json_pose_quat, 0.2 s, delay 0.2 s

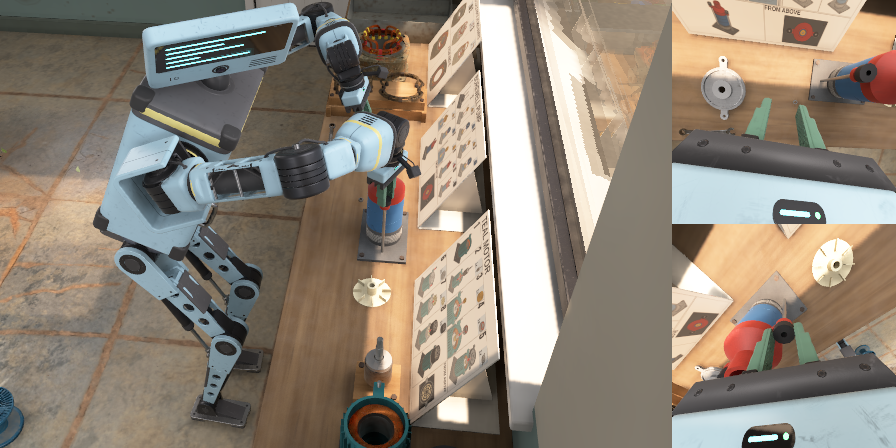R 522 -51 202, 0 1 -100, -46 -89 -1, 28. L 449 216 233, 34 -4 -94, -10 -99 0, 35. Base. Camera 581 -1389 1360, -10 72 -68, 99 13 0
{"right": {"position": [0.522, -0.051, 0.202], "rotation": [0.004, -0.972, 0.236, 0.001], "gripper": 0.028}, "left": {"position": [0.449, 0.216, 0.233], "rotation": [0.010, 0.983, -0.051, 0.174], "gripper": 0.035}, "base": [0.000, 0.000, 0.000]}

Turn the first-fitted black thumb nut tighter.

{"right": {"rotation": [0.004, -0.962, 0.273, 0.000], "gripper": 0.001}}
